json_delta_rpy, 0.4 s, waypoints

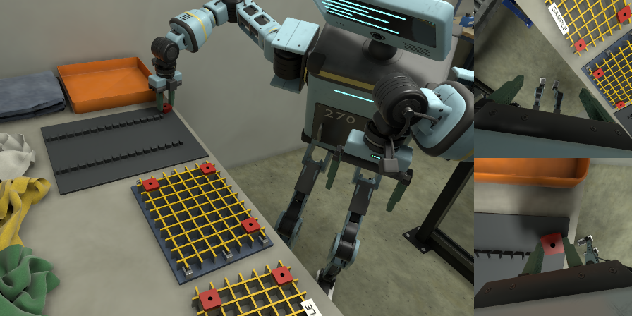R 158 -652 36, 0 -1 -100, -95 31 0, 37. L 540 59 257, 0 0 -100, 0 -100 0, 110. Base. Camera 1146 19 730, -74 -28 -61, -42 90 10

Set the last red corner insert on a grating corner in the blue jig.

{"right": {"position": {"x": 40.3, "y": 31.9, "z": 44.7}, "rotation": {"roll": -0.1, "pitch": -0.2, "yaw": -1.5}, "grip": 0.00}, "left": {"position": {"x": -0.1, "y": 0.2, "z": 0.1}}}
